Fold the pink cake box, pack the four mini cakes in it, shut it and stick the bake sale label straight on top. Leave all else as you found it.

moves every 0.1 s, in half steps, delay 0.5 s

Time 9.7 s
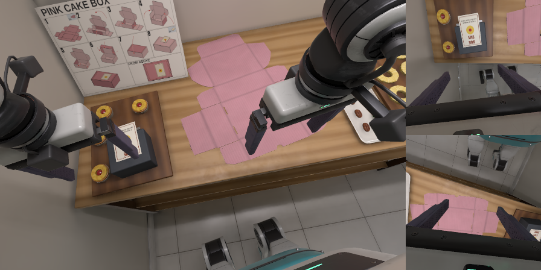C566 R532597290500600500405500467128e606543292 L438599278500600500595500533128e411544209

hold
B496500496
B487500486
B474501472
L504498497 B461501459
R503498495 B451502449
L502498500 B444503441
B439504436
R500500500 B438504434
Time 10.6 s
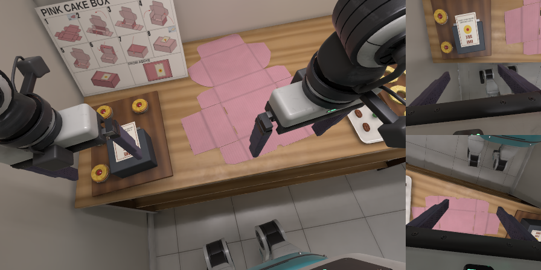C566 R535597287500600500405500470128e608543289 L441599278500600500595500530128e412544209

B439504436
L500500500 B444503440
R498500500 B452502448
B462502458
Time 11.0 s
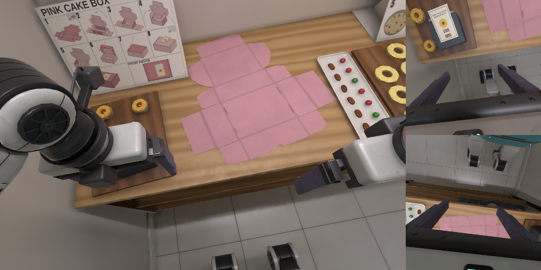C566 R556597264500600500401500486128e626543258 L462599270500600500599500514128e421544208

B473501471
L496502503 B485500484
R499500504 B498500492
L498502502 B511500487
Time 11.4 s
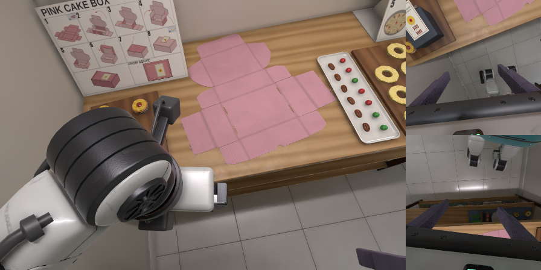C566 R574597233500600500400500505128e643543213 L483599257500600500600500495128e431544204

R499502504 B522500474
L503502504 B532499459
R504502501 B540498446
L504502501 B546497437
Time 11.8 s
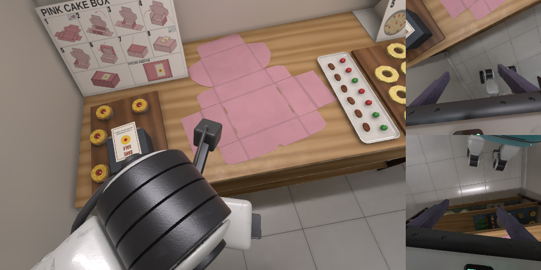C566 R580597220500600500401500513128e647543190 L491599251500600500599500487128e436544202

L504500501 B551496431
B554496428
B554496428
B551497431
